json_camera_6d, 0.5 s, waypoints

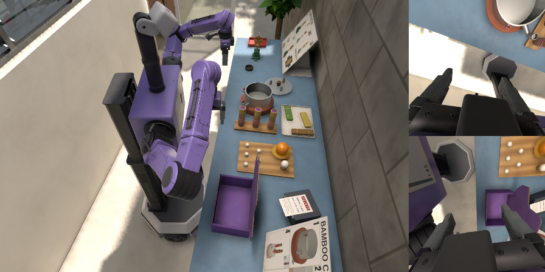R 13 -60 921, 4 64 77, 100 -1 -5, 94. L 111 -430 1349, 4 64 77, -2 77 -64, 94. Base. Camera 1042, -4 -64 -77
{"right": {"position": [0.013, -0.060, 0.921], "rotation": [0.024, -0.769, 0.639, 0.999, -0.007, -0.045], "gripper": 0.094}, "left": {"position": [0.111, -0.430, 1.349], "rotation": [0.999, -0.008, -0.047, -0.024, 0.768, -0.640], "gripper": 0.094}, "base": [0.000, 0.000, 0.000]}

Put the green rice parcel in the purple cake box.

{"right": {"position": [0.013, -0.060, 0.921], "rotation": [0.024, -0.769, 0.639, 0.999, -0.007, -0.045], "gripper": 0.094}, "left": {"position": [0.111, -0.430, 1.349], "rotation": [0.999, -0.008, -0.048, -0.025, 0.768, -0.640], "gripper": 0.094}, "base": [0.001, 0.000, -0.282]}
